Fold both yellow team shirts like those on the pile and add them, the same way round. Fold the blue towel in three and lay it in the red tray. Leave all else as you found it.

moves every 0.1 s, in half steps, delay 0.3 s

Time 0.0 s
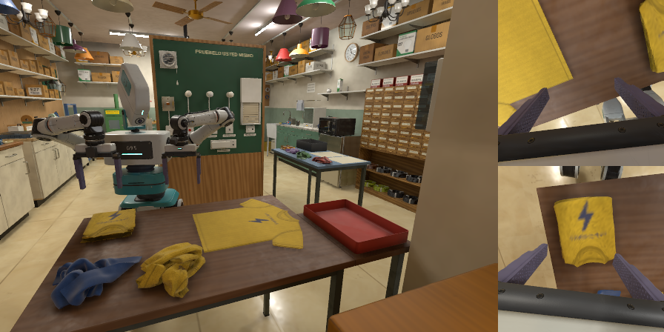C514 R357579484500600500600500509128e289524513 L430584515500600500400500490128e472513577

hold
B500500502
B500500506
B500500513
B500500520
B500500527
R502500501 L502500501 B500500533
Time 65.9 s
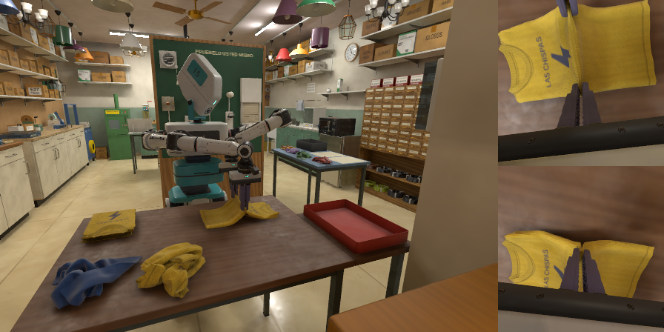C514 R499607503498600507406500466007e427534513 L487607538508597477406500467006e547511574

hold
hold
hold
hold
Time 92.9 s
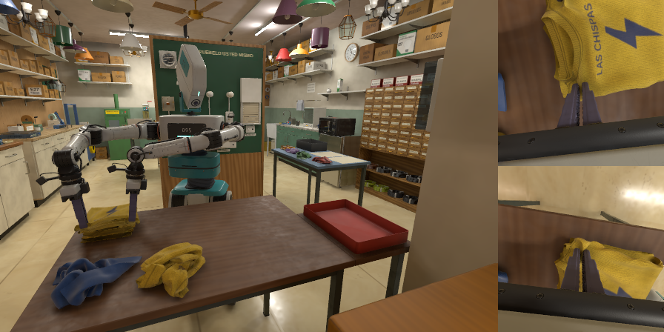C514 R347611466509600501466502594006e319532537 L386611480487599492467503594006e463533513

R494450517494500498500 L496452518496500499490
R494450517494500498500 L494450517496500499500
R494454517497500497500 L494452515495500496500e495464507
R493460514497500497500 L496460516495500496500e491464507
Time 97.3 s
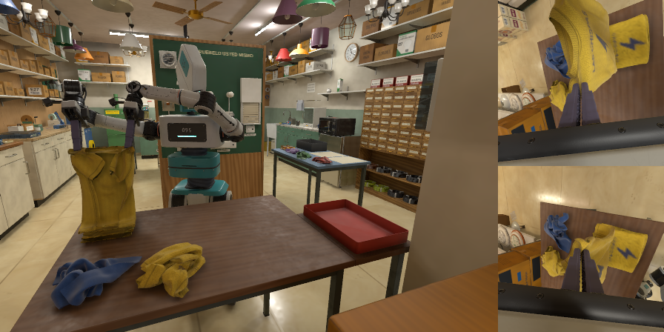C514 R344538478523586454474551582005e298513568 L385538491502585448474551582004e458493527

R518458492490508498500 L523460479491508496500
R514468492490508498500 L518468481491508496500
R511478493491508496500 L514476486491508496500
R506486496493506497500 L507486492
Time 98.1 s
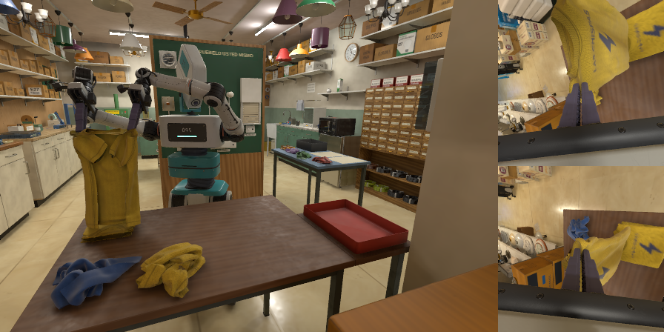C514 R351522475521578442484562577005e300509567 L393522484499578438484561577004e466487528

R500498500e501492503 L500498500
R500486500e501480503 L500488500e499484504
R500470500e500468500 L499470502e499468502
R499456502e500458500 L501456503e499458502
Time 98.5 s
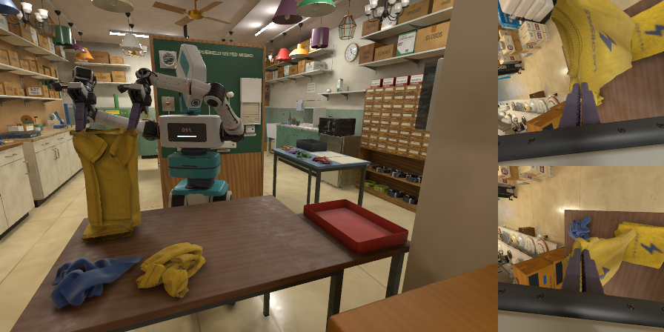C514 R351523475521579442484562577005e300508567 L392522484499578437484562577004e466487528

R500452500e503456499 L502452501e499456502
R500454500e503458499 L501454498e499458502
R500464500e500462500 L500462500e498460499
R498478499e497472503 L499480502e501472496
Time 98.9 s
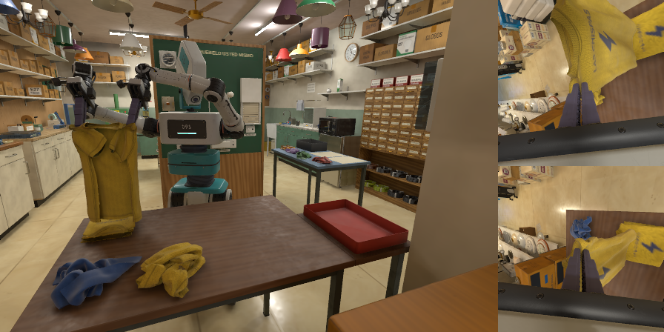C514 R351515475521578442484562577005e300500567 L392515484499578437484562577004e466479529

R498494499
L501500498
hold
hold
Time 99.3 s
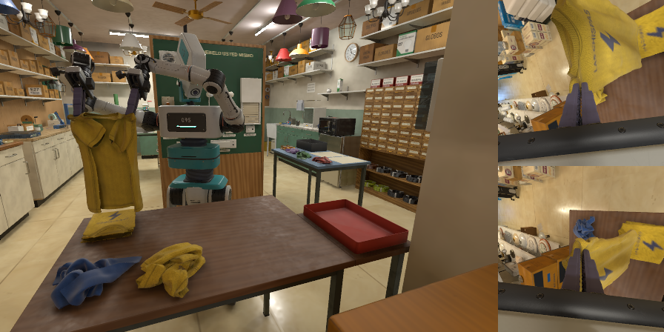C514 R351509475521578442484562577005e300494568 L392509484499578437484562577004e466473528

hold
hold
hold
hold
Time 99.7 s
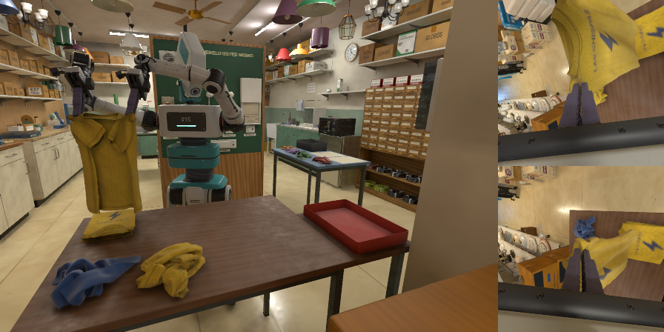C514 R351509475521578442484562577005e300494568 L392509484499578437484562577004e466473528

hold
hold
hold
B500500504
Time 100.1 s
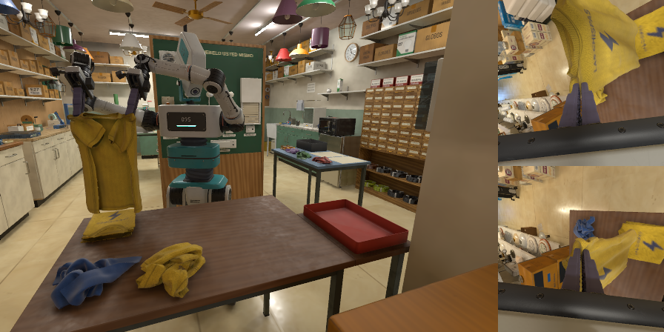C514 R351509475521578442484562577005e300494568 L392509484499578437484562577004e466473528

B500500515
B500500529
R503500499 L504500500 B500500542
R503500497 B500500552
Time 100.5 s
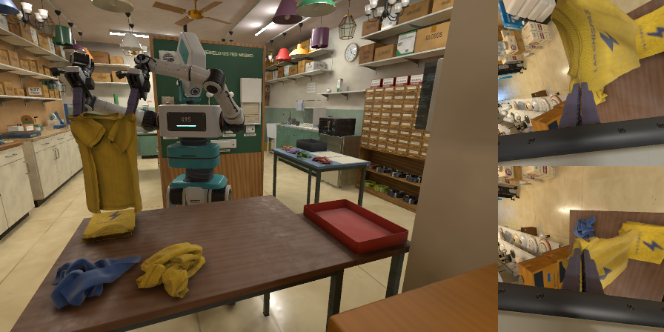C514 R352509474522578442483562577005e301494565 L393509484499578437483562577004e468473529

R503498499 B500500561
L503500499 B500500568
R502498501 B500500573
R503500499 B500500575
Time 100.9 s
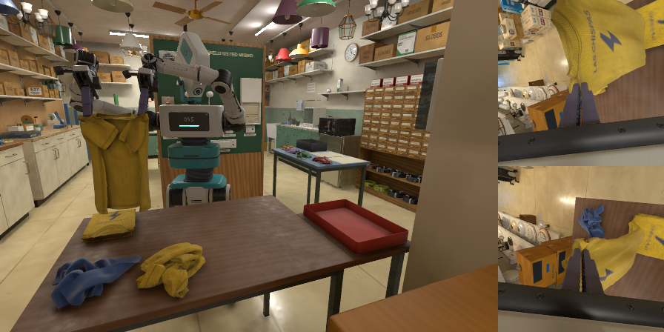C514 R367509467528579445475561575005e306494552 L408509480506578437475562574004e476473533

B500500574
B500500571
B500500565
B500500557
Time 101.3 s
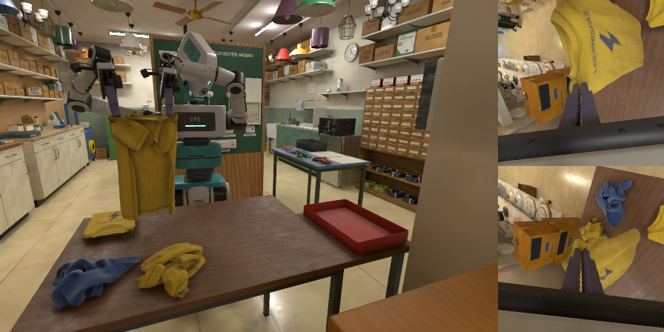C514 R404509456541579454457561566005e325494521 L439509479521578441458562566004e494473549

B500500547
R496498500 B500500535
L497500501 B500500522
B500500509
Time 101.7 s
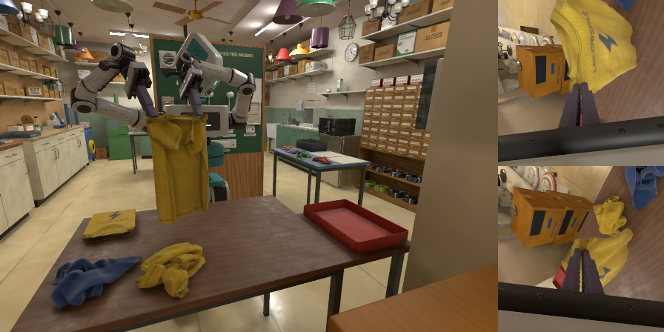C514 R429509454548579461447561558005e338494507 L460509483531578445447562558004e501473559

R496500499 L496500500
hold
hold
hold
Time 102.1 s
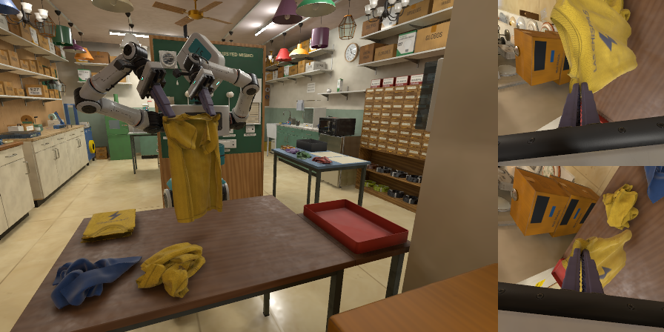C514 R440509455551578465443562554005e345494501 L469509486535578448443562554004e504473565

hold
hold
hold
hold
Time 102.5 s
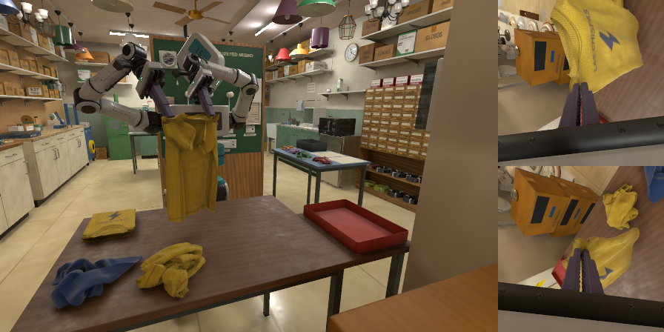C514 R440509455551578465443562554005e345494501 L469509486535578448443562554004e504473564

hold
hold
hold
hold
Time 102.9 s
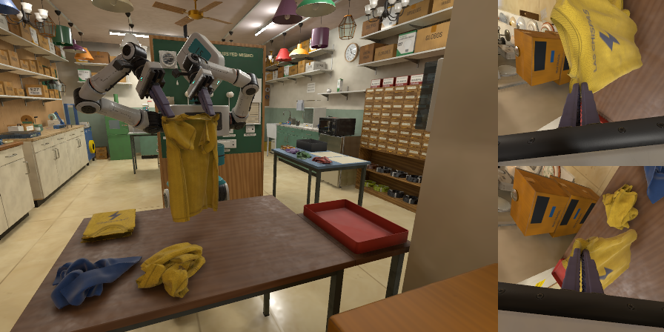C514 R440509455551578465443562554005e345494501 L469509486535578448443562554004e504473564

hold
hold
hold
hold
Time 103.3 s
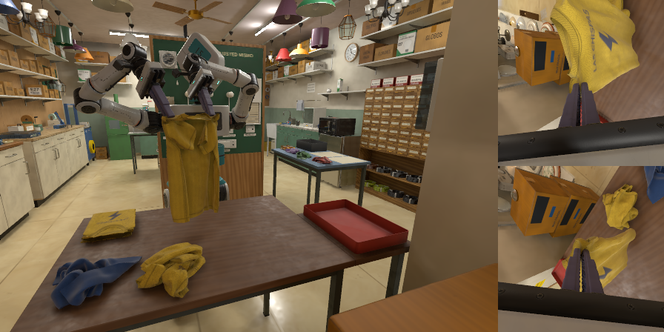C514 R440509455551578465443562554005e345494501 L469509486535578448443562554004e504473564

hold
hold
hold
hold
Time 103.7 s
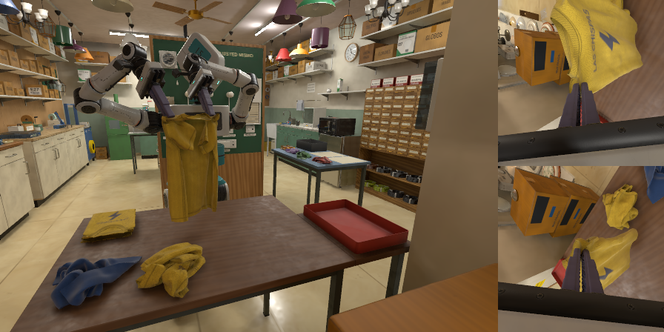C514 R440509455551578465443562554005e345494501 L469509486535578448443562554004e504473564

hold
hold
hold
hold
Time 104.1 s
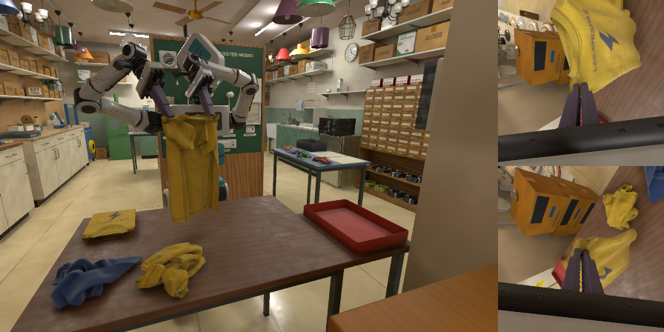C514 R440509455551578465443562554005e345494501 L469509486535578448443562554004e504473564

hold
hold
hold
hold
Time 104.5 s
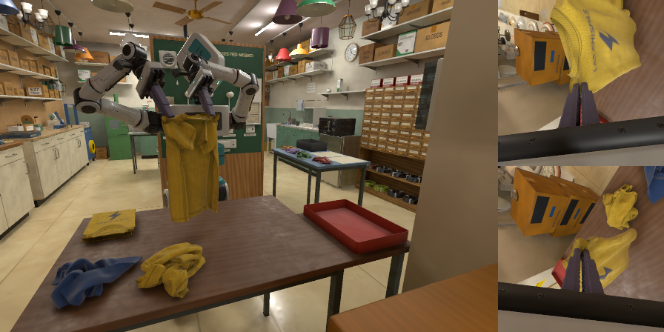C514 R440509455551578465443562554005e345494501 L469509486535578448443562554004e504473565

hold
hold
hold
hold
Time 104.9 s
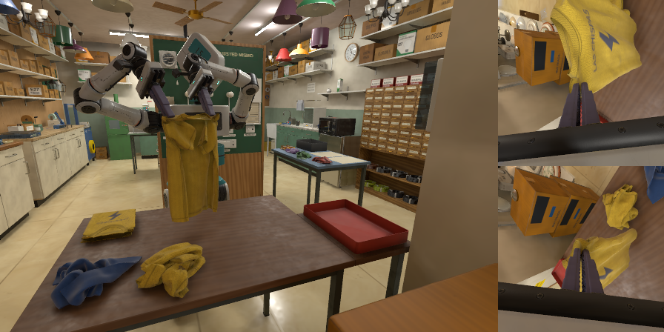C514 R440509455551578465443562554005e345494501 L469509486535578448443562554004e504473564

hold
R508500501500504500500 L509500499500504500500
R519500501498508499500 L522500500498508499500
R535500503498508499500 L540502500498508499500
R547500505498508499500 L556502500500508500500
R558502505498508499500 L570502496501508498500
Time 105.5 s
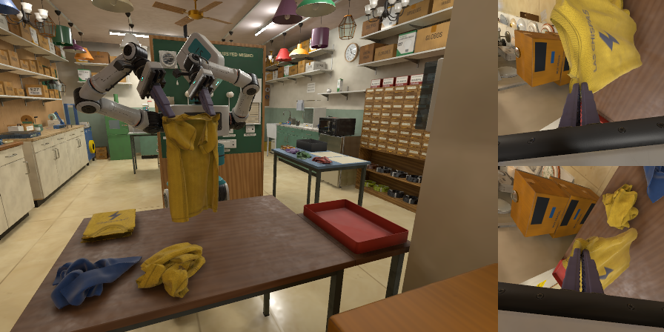C514 R442509455550578463445562556005e346493501 L471509486534577446445562555004e507474565

R567504504498508499500 L579502495499508497500
R573504504498508499500 L586504494498508499500
R576504503499508497500 L588504492500508500500e563516532
R576504503499508497500 L587504490501508498500
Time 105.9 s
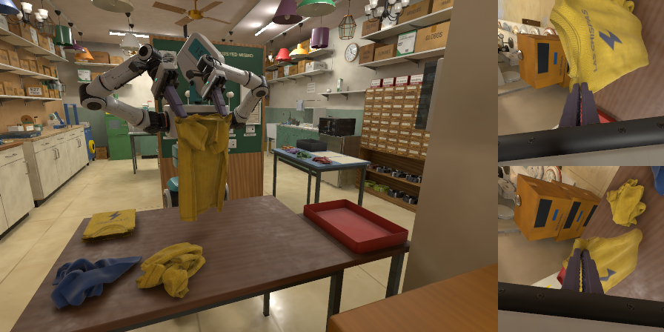C514 R454509456548578459448562558005e356490498 L485509485531577444449563558004e520476569

R571504499498508499500 L581504488499508497500
R562504495496508499500 L573506487499508497500
R554506492496508499500 L564506483498508499500
R547508488498508499500 L555508478498506499500
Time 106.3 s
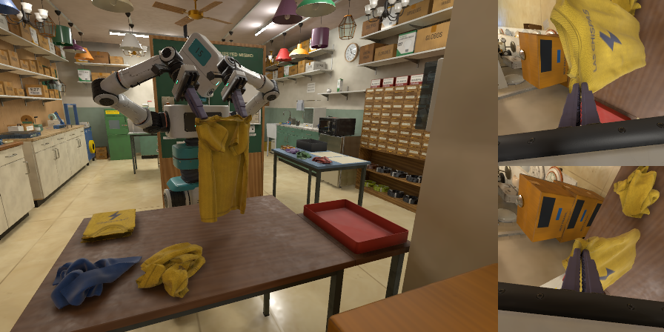C514 R470510456546577456452563561005e370486496 L503510483527576442453564561004e533481576

R543512482500506500500e544492502 L553512473499506497500
R543518476498506499500 L551518466
R544522474499506497500 L550522463500504500500
R543526471501506498500 L551526461500506500500
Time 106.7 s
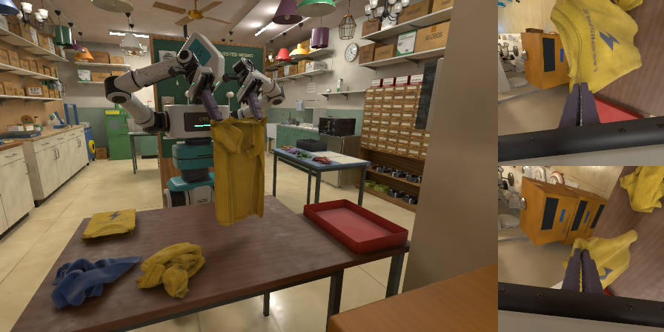C514 R481512454543577453456564563005e381484496 L516512478525576440457564563004e539486578

R540526468498506499500 L549526461498506499500
R537530471498506499500 L541528464498506499500
R529530474498506499500 L533530470e502518494
R520528480498504499500 L524530477500506500500e501512496
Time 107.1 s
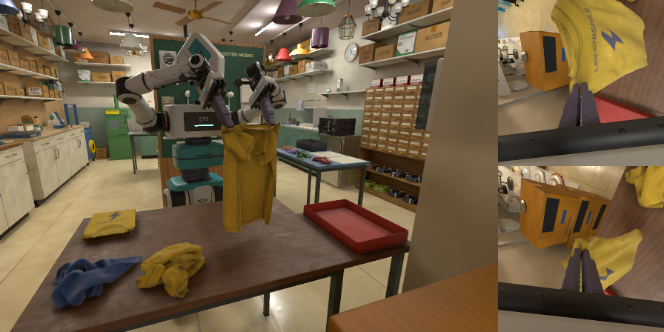C514 R491518447542577451459564565005e392486496 L527518470522576439459564565004e540491576

R511526487500504500500 L514528486
R504526495 L507526494500502500500
R500526500502502501500 L500524500502502501500
R497526503 L498524506
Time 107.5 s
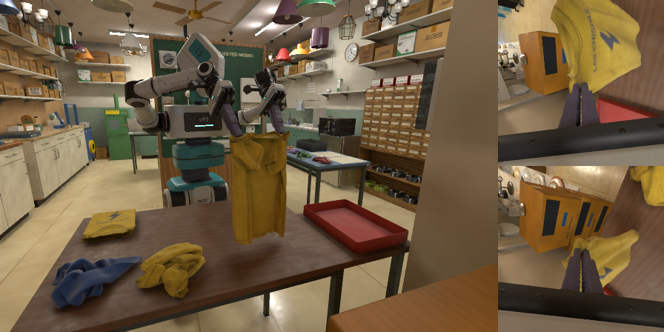C514 R495524443540576450461564566005e397488496 L532524465520576438461564566004e540494575

R495526507502500501500 L497526507502500501500
R495526509503500503500 L496528509504500501500
R492528510 L494526511504500501500
R489530517504500501500 L489528517504500501500
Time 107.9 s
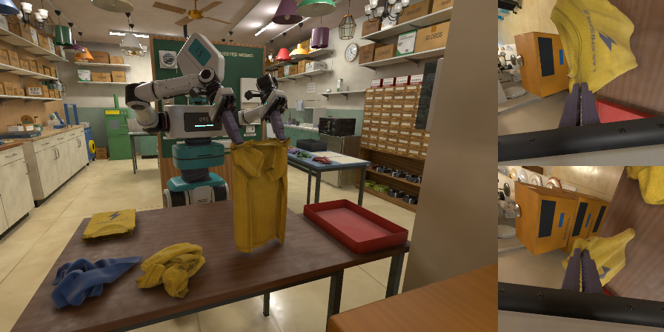C514 R495530444539577450462563567005e397491494 L532530465519577439461563567004e542497576

R488528521506500502500 L487528523506500502500
R493516514 L492518516
R498506506
hold
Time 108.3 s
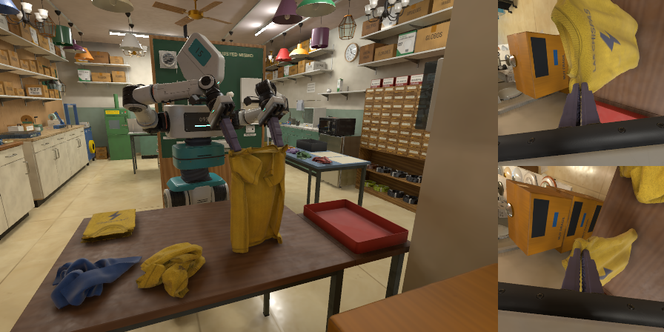C514 R493536447538579453461560569005e395493493 L530536468517579441461561569004e544499577

hold
hold
hold
R489514519502500501500 L490514520502500501500
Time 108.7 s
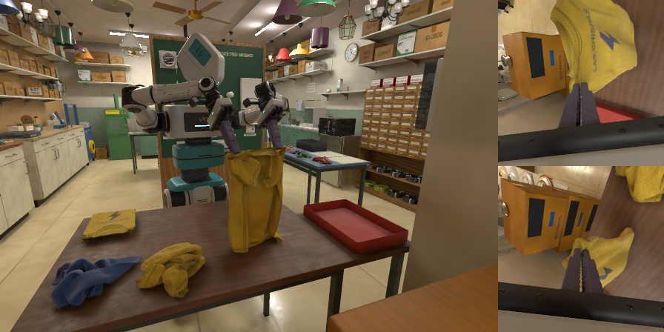C514 R493537448538580453460560570005e395493493 L530537469517579441460560570004e544500577

R477528538503500503500 L479528539506500502500
R472536547505500504500e472498496 L474536548506500502500
R472538547507500505500 L473538550507500503500
R471542549509500505500 L473546550509500505500
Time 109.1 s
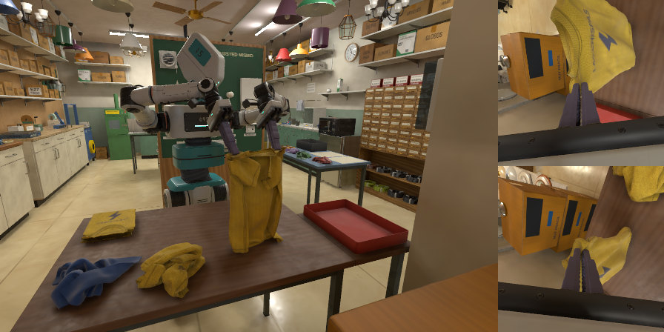C514 R492539451537580454460559570005e393493493 L529539472517580442460559570004e545500578

R471548549509500505500 L473550550509500505500e515510518
R470552551509500505500 L472552552509500504500e515512518
R469556555509500505500 L469556555509500504500e513516516
R466560556509502505500 L468560556509500505500e515518518
